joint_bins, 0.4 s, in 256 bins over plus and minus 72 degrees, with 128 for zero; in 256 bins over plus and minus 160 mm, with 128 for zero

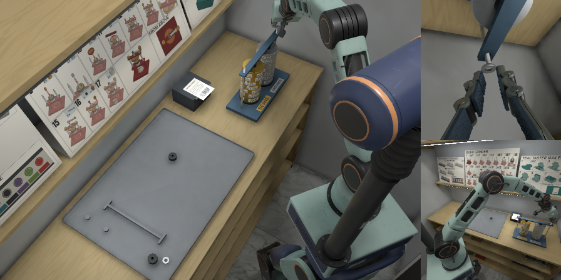R joints 1 41 -11 80 -3 23 17, 763 -141 267, 57 -22 -79, 36 93 0, 20. Torso joints 387. Base. Camera -323 571 1252, 55 -22 -81, -37 -93 0

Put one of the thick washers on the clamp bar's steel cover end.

128 128 128 128 128 128 128 27 128 128 128 128
